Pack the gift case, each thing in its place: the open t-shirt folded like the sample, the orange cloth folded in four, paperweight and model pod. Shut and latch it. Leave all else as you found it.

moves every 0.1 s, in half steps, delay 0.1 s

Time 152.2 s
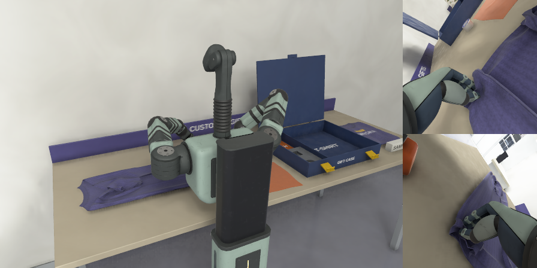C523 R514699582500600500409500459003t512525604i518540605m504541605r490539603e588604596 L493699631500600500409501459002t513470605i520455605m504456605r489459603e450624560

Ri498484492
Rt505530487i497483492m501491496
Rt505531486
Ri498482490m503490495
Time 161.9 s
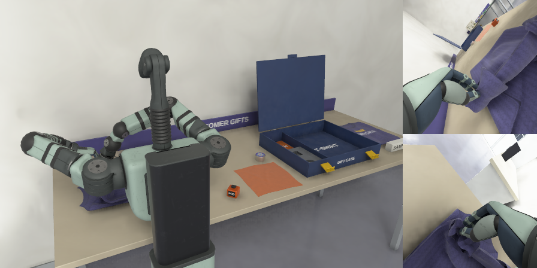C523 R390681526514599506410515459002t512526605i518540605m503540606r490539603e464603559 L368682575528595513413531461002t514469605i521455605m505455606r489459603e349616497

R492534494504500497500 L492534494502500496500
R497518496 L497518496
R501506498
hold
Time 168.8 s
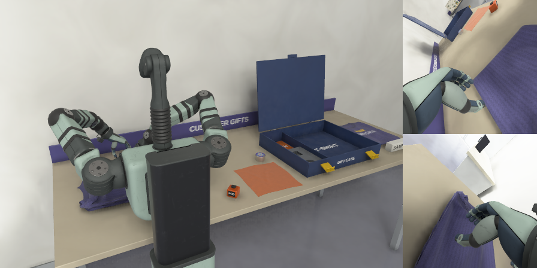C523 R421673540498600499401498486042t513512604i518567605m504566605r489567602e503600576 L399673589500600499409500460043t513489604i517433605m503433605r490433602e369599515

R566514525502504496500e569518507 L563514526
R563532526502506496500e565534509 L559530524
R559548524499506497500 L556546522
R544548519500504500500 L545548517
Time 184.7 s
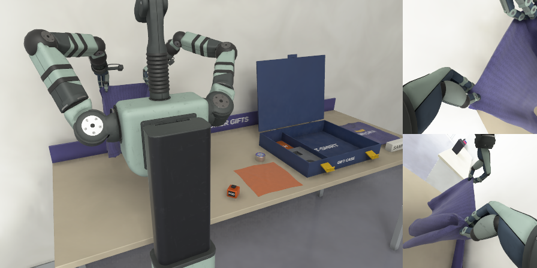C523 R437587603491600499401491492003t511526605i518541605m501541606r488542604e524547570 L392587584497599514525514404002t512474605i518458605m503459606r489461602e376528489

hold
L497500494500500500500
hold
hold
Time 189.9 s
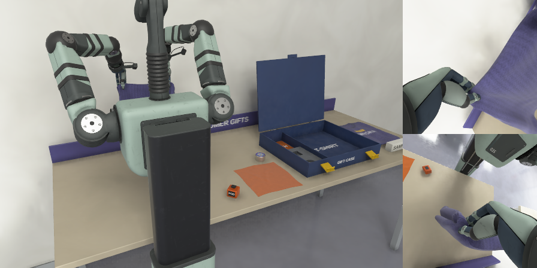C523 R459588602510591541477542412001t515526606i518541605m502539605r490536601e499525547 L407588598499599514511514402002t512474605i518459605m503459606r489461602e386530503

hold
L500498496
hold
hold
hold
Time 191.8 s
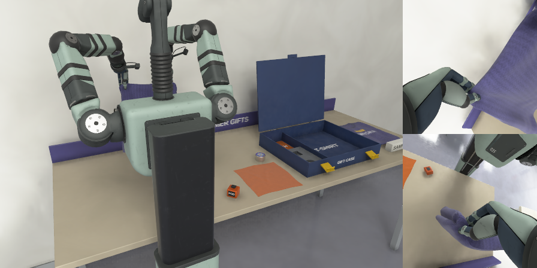C523 R462588602510591541478542412001t514526606i518542605m502539605r490536601e503525548 L411588598499599514512514402002t512474605i518459605m503459606r489461602e390530503

B494474504
R503498499 B492471504
B492467505
B491464505
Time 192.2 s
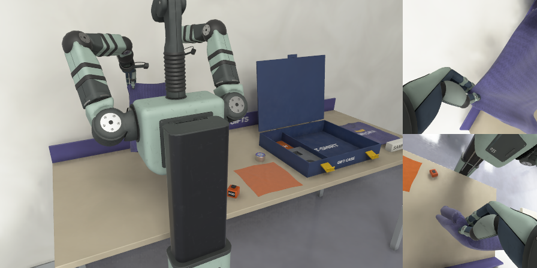C523 R471588604510591541479542412001t515526606i518542605m502539605r490536601e513525551 L420588600499599514513514402002t512474605i518459605m503459606r489461602e400530505

B491461506
B490458506
B489455507
B488452508
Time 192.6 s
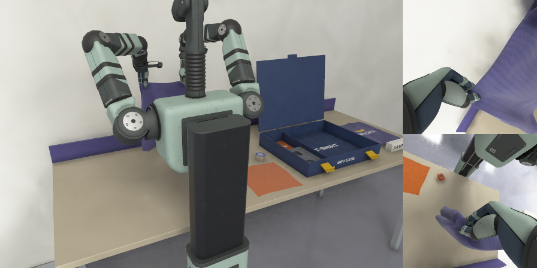C523 R485588607509591541480542411001t515526606i518542605m502539605r490536601e528525554 L434588602498599514515514402002t512474605i518459605m503459606r489461602e416530507

B488449508
B487446508
B487444508
B486442509
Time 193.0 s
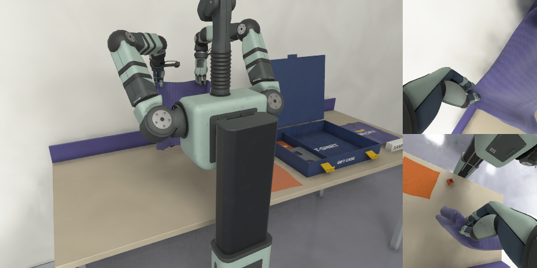C523 R503588612508591541482542411001t515526606i518542605m502539605r490536601e547525560 L452588605498599514517514402002t512474605i518459605m503459606r489461602e436530509

B486439509
B485437509
B484436509
B484434510
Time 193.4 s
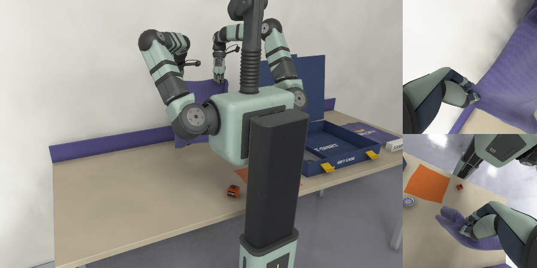C523 R525588618507591541485542411001t515526606i518542605m502539605r490536601e570525567 L474588610498599513519514403002t512474605i518459605m503459606r489461602e461530514

B484432510
B484431511
B483430511
L501498498 B483429511
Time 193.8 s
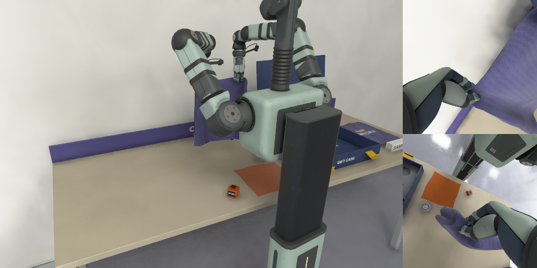C523 R550588625506591542487542410001t515526606i518542605m502539605r490536601e596525575 L499588616497599513522514403002t512474605i518459605m503459606r489461602e488530519

B483429510
B483428510
B483428511
B483428511
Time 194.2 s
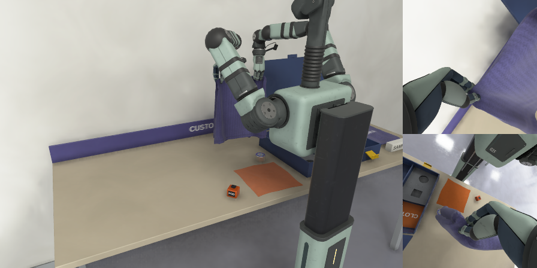C523 R575588633504591542490542410001t515526606i518542605m502539605r490536601e622525585 L525588623497599513525514404002t512474605i518459605m503459606r489461602e516530525

B483428511
B483427511
B483428511
B483429511
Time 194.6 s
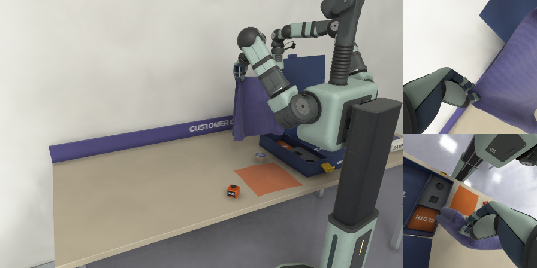C523 R600588643503591542493542409001t515526606i518542605m502539605r490536601e649525596 L550588630496599513528514405002t512474605i518459605m503459606r489461602e545530533

B483430510
B484431510
B484432510
B484434510
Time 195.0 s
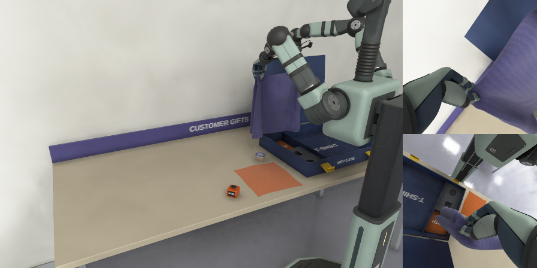C523 R625588653502591542496542409001t515527606i518542605m502539605r490536601e675525608 L575588639496599513531514406002t512474605i518459605m503459606r489461602e573530541

B484435510
B485437510
B486439509
B486441509
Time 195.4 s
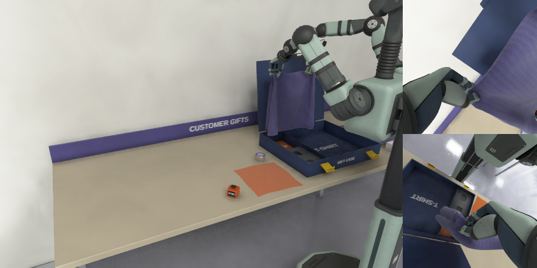C523 R647588662501591542498542409001t515527606i518542605m502539605r490536601e699525619 L598588647496599513534514407002t512474605i518459605m503459606r489461602e599530550

B486443509
B487446508
B488448507
B488451507
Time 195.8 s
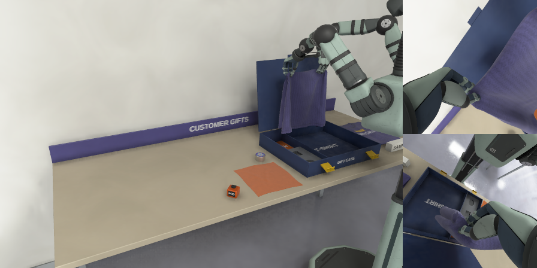C523 R666588672499591542501542409001t515527606i518542605m502539605r490536601e719525629 L618588655495599513536514408002t512474605i518459605m503459606r489461602e621530557

B488454507
B489457507
B491460506
B492463506
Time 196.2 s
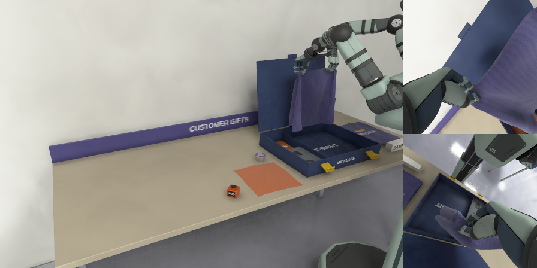C523 R682588679499591542502542409001t515527606i518542605m502539605r490536601e736525638 L634588662495599513538514409002t512474605i518459605m503459606r489461602e639530564

B492466505
B492469505
B493473504
B494477503
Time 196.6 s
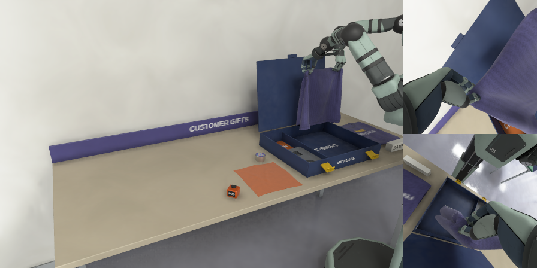C523 R693588686498591542504542409001t515527606i518542605m502539605r490536601e748525645 L645588667495599512540514409002t512474605i518459605m503459606r489461602e652530570

B495481503
B496484502
B497488502
B498492501
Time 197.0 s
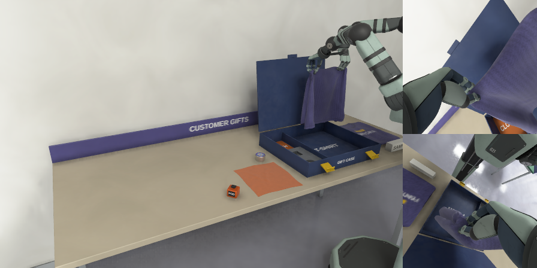C523 R701588689497591542505542409001t515527606i518542605m502539605r490536601e755525649 L653588670495599513540514409002t512474605i518459605m503459606r489461602e660530573

B499495501
hold
hold
hold
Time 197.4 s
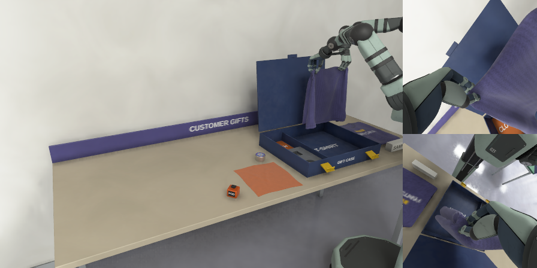C523 R702588690497591542505542409001t515527606i518542605m502539605r490536601e757525650 L654588671495599512541514410002t512474605i518459605m503459606r489461602e662530574

hold
hold
hold
hold
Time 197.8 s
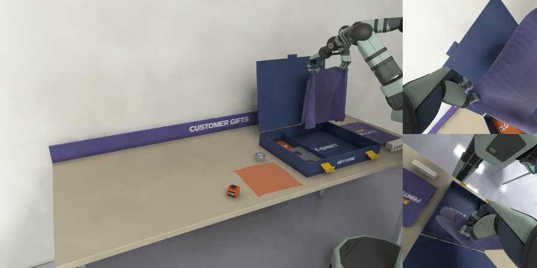C523 R702588690498591542505542409001t515527606i518542605m502539605r490536601e757525650 L654588671495599513541514410002t512474605i518459605m503459606r489461602e662530574

hold
hold
hold
hold
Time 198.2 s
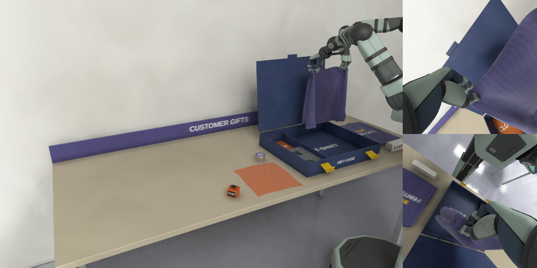C523 R702588690498591542505542409001t515527606i518542605m502539605r490536601e757525650 L654588671495599513541514410002t512474605i518459605m503459606r489461602e662530574

hold
hold
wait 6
R498500504 L495500504
R492502511 L489500512
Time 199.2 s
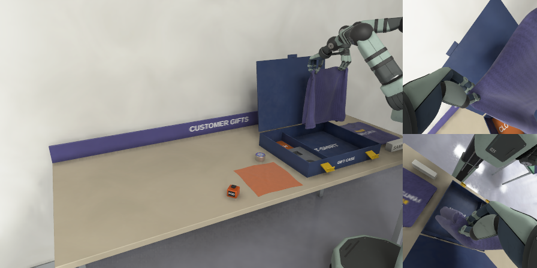C523 R702588690498591542505542409001t515527606i518542605m502539605r490536601e757525650 L654588671495599513541514410002t512474605i518459605m503459606r489461602e662530574

R484506521 L483502523
R482508527500498500500 L481506528
R482512529 L480510530
R484514526 L482512527
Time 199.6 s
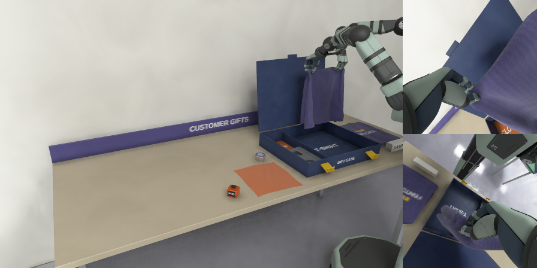C523 R698589695497591542506542409001t515527606i518542605m502539605r490536601e752528652 L650589677495599512541513410002t512474605i518459605m503459606r489461602e662532578

R489516521503498499500 L483512523502500501500
R491516518 L487514520
R492520516 L491516518
R493522517 L493522514
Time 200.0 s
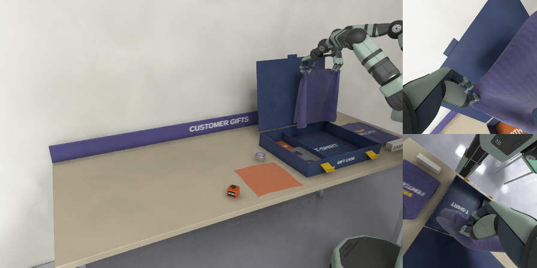C523 R695593700497591542507542410001t515527606i518542605m502539605r490536601e748532655 L646593682495599513540514410002t512474605i518459605m503459606r489461602e662536583

R494528515 L495528513
R496532512 L495532513
R497534510 L494532511
R497534510 L494534511
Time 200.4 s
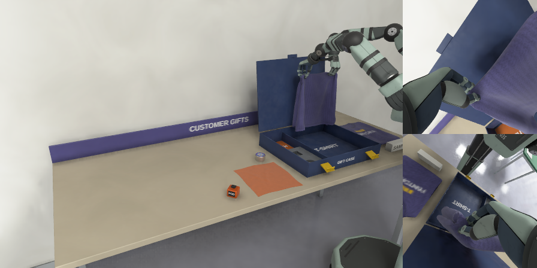C523 R694599704497591542507542410001t515527606i518542605m502539605r490536601e745536658 L645599686494599513541514410002t512474605i518459605m503459606r489461602e662539587

R494532511 L496532512
R495532513 L495532513
R494530515 L493530514
R494530515 L493530514
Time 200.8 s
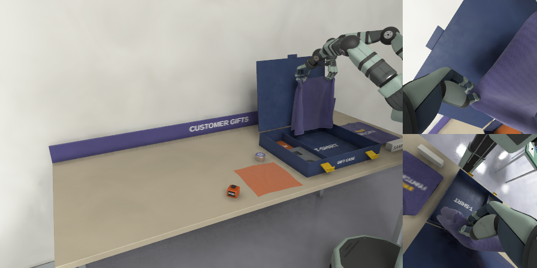C523 R692607707497591542507542410001t515527606i518542605m502539605r490536601e743540661 L643606689494599513541514410002t512474605i518459605m503459606r489461602e661544591

R495530513 L494528515
R495528513 L495528513
R494522511 L495522509
R497516505 L496514507
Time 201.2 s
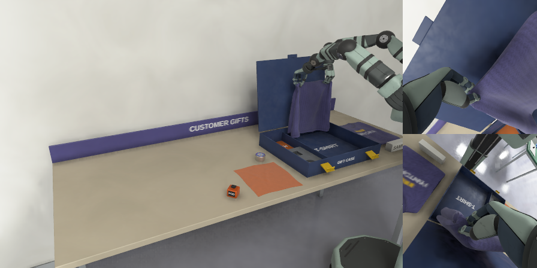C523 R691613711497591542507542410001t515527606i518542605m502539605r490536601e740545664 L642613692494599513541514410002t512474605i518459605m503459606r489461602e661548595

R500508500 L499508502
hold
hold
hold
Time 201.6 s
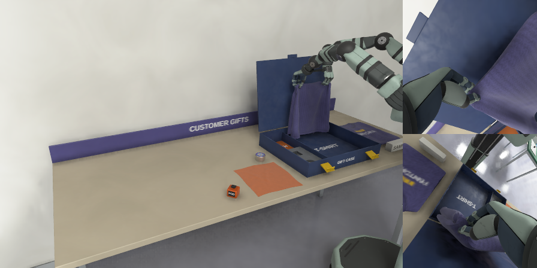C523 R690615712497591542507542410001t515527606i518542605m502539605r490536601e739548665 L641615693494599513540514410002t512474605i518459605m503459606r489461602e661550596

hold
hold
hold
hold
hold
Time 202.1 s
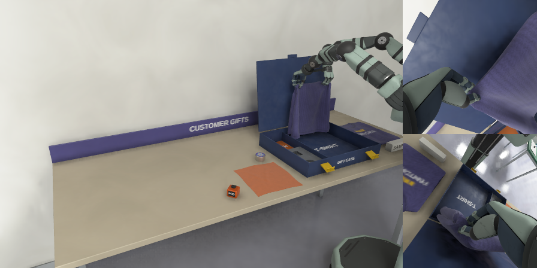C523 R690615712497591542507542410001t515527606i518542605m502539605r490536601e739548665 L641614693494599513541514410002t512474605i518459605m503459606r489461602e661550596

hold
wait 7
R505504491 L505504491
R509512482 L507512483
R515518472 L512518472
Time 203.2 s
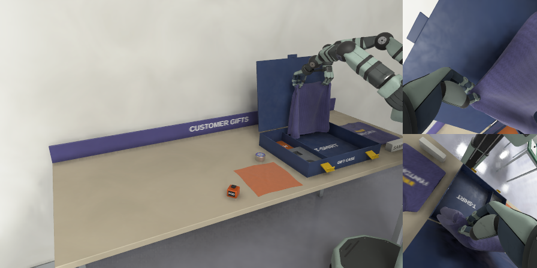C523 R690615711497590542507543410001t515527606i518542605m502539605r490536601e740547665 L642615693494599513541514410002t512474605i518459605m503459606r489461602e661550596

R517520464 L516520465
R519518460499500502500 L519518460
R519516456 L518516457e480498478
R519514456 L519514456
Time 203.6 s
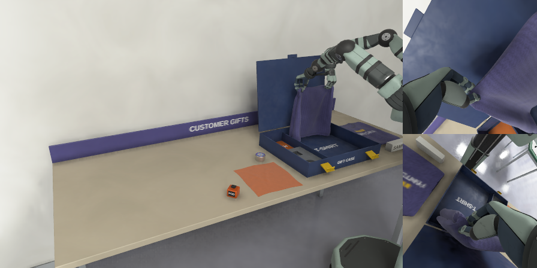C523 R693620705497591542507542410001t515527606i518542605m502539605r490536601e744543664 L645619687494599513540514410002t512474605i518459605m503459606r489461602e658548592

R519514456 L519516456
R518514457 L518514457
R520514457 L518516457
R520514457 L518516457
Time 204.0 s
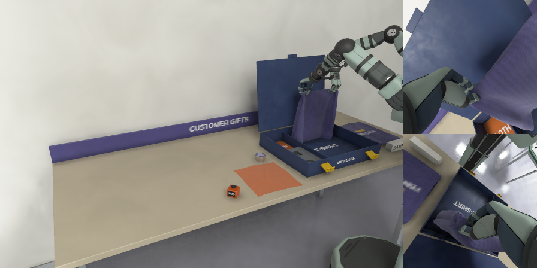C523 R697623697497591542507542410001t515527606i518542605m502539605r490536601e748538663 L648623678494599513541514410002t511474605i518459605m503459606r489461602e654546587

R520514457 L518516457
R518516457 L518516457
R518516457 L518516457
R517518459 L517518459
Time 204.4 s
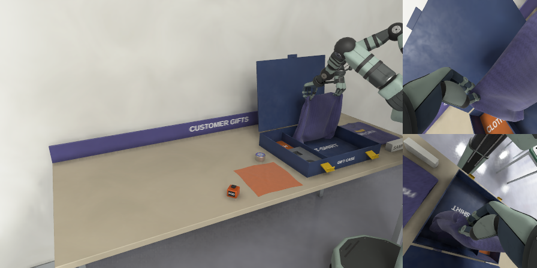C523 R701627688497590542507543410001t515527606i518542605m502539605r490536601e752535662 L652626670495599513541514410002t511474605i518459605m503459606r489461602e652545582

R519520460 L516520461
R519522460 L518522462
R518522462e508504511 L518524462
R518522462e505506512 L518524462
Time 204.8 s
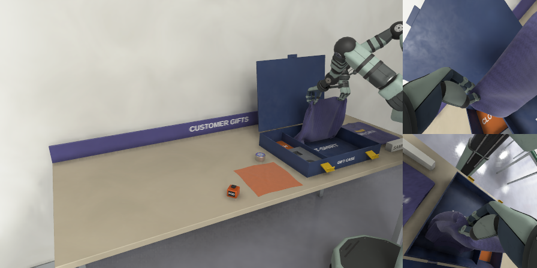C523 R705631680497590543507543410001t515527606i518542605m502539605r490536601e754534661 L655631662495599513541514410002t512474605i518459605m503459606r489461602e651544580

R518524462e501506507 L518526462
R518526462e498506504 L517526464
R516526461e497506505 L517526464
R515526463497502501500e495506506 L517526464
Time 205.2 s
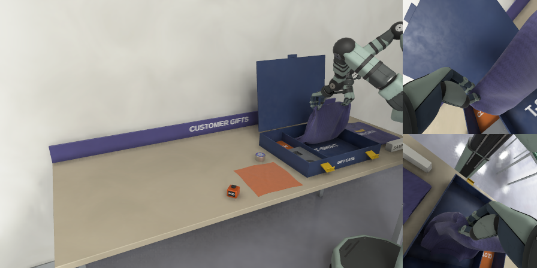C523 R708636673497590543507543410001t515527606i518542605m502539605r490536601e755534663 L659636655495599513541514410002t512474605i518459605m503459606r489461602e649545579

R517526464e493508505 L517528464e489516503
R518528466e492510507 L516528465497500501500e489518503
R516528465498500499500 L516528465e493516505
R516528465496500500500 L516528465498500499500e495514506
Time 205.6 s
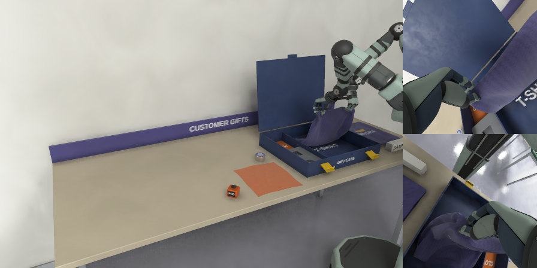C523 R711642666497591542506542409001t515527606i518542605m502539605r490536601e754536663 L662642647495599512541514410002t512474605i518459605m503459606r489461602e648548579

R516528465496500500500 L516530465
R516528465496500500500 L515530467498500499500
R516528465496500500500 L515530467
R515530467496500500500 L515530467498500499500
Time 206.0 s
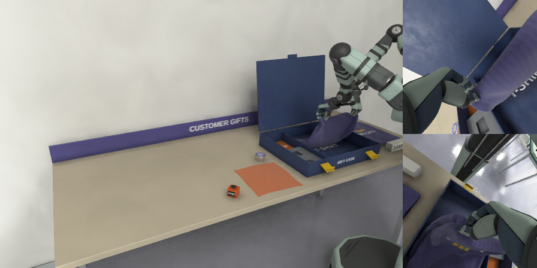C523 R714649659497592539506539408001t515527605i518542605m502539605r490536601e752538665 L665649641495599511541512410002t512474605i518459605m503459606r489461602e647550580

R515530467496500500500 L515532467
R517530468496500500500 L517532468498500499500
R516530470496500500500 L516532470
R513526475496500500500 L513526475
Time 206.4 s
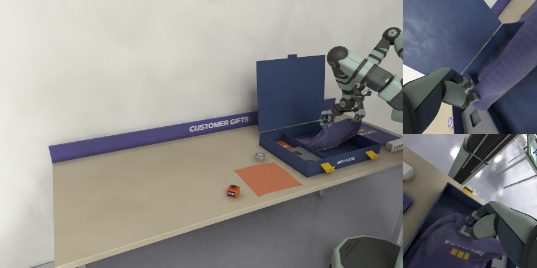C523 R717655652497593536506536407001t515527605i518542605m502539605r490536601e750542667 L668655634496599510541511409002t512474605i518459605m503459606r489461602e646555583

R510518481 L509518482
R506508489 L506508489
R503502495 L503502495
hold
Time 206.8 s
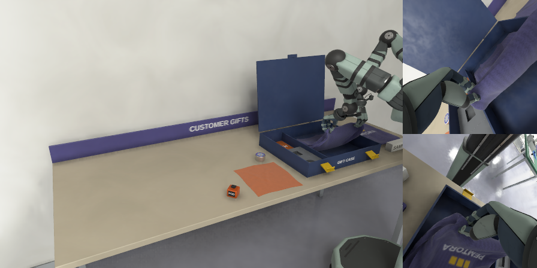C523 R719660649498594534507534406001t515527605i518542605m502539605r490536601e747545668 L670660630496599510541511409002t512474605i518459605m503459606r489461602e645558585

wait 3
L503498499
R502498501
L503498499
hold
